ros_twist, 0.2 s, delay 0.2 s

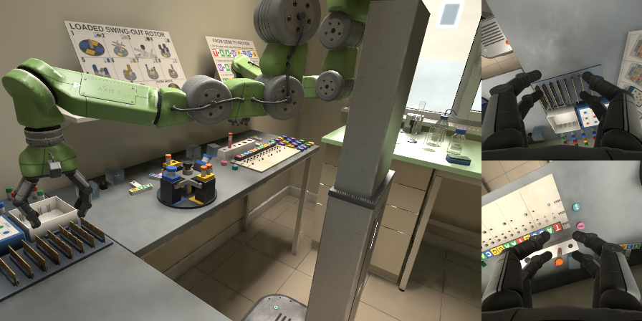R 514 -281 201, -9 4 -100, 34 94 1, 33, tips 19 -25 147, 18 25 146, -18 25 146, -18 -25 147. L 341 603 186, -1 0 -100, 31 95 0, 63, tips 18 39 146, 18 -40 146, -18 -40 147, -18 39 146. Base. Camera -255 838 527, 52 -78 -35, -82 -58 7

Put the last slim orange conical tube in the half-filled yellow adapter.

right_twist: {linear: {x: 0.100, y: -0.022, z: -0.067}, angular: {x: -0.02, y: -0.13, z: 0.50}}
right_gripper: {position: 0.033}
right_thumb: {thumb_x: 0.000, thumb_y: 0.000, thumb_z: 0.000}
right_index: {index_x: 0.000, index_y: 0.000, index_z: 0.000}
right_middle: {middle_x: 0.000, middle_y: 0.000, middle_z: 0.000}
right_ring: {ring_x: 0.000, ring_y: 0.000, ring_z: 0.000}
left_twist: {linear: {x: 0.002, y: -0.002, z: 0.001}, angular: {x: 0.00, y: 0.00, z: 0.00}}
left_gripper: {position: 0.063}
left_thumb: {thumb_x: 0.000, thumb_y: 0.000, thumb_z: 0.000}
left_index: {index_x: 0.000, index_y: 0.000, index_z: 0.000}
left_middle: {middle_x: 0.000, middle_y: 0.000, middle_z: 0.000}
left_ring: {ring_x: 0.000, ring_y: 0.000, ring_z: 0.000}
cmd_vel: {linear: {x: 0.000, y: 0.000}, angular: {z: 0.00}}
